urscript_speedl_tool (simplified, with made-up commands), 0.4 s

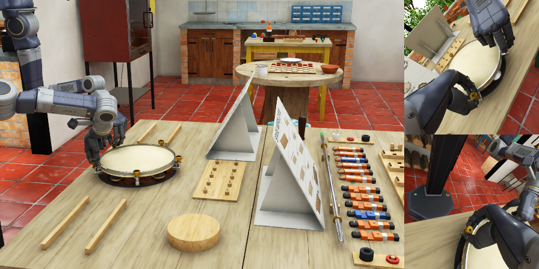R -373 584 1417, 0 100 -1, -54 0 84, 14, tips 15 32 124, 24 60 125, 6 62 126, -10 40 60, -21 39 54. L -339 585 1591, -1 100 0, -77 -1 64, 14, tips 16 -31 124, 24 -60 125, 6 -60 125, -10 -40 60, -21 -41 54. Base. Camera 654, 0 33 94, 100 1 0

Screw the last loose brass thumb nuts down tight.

right: speedl(in_tool([0.002, -0.002, 0.000, 0.00, 0.01, 2.04]), a=5)
right: rq_move(255)
right: set_thumb([0.000, 0.000, 0.000])
right: set_index([0.000, 0.000, 0.000])
right: set_middle([0.000, 0.000, 0.000])
right: set_ring([0.000, 0.002, -0.004])
right: set_little([-0.001, 0.002, -0.003])
left: speedl(in_tool([-0.001, 0.001, 0.000, -0.01, 0.00, 1.91]), a=5)
left: rq_move(255)
left: set_thumb([0.000, 0.000, 0.000])
left: set_index([0.000, 0.000, 0.000])
left: set_middle([0.000, 0.000, 0.000])
left: set_ring([0.000, 0.000, -0.004])
left: set_little([-0.002, 0.001, -0.004])
set_base([0.000, 0.000, 0.000])
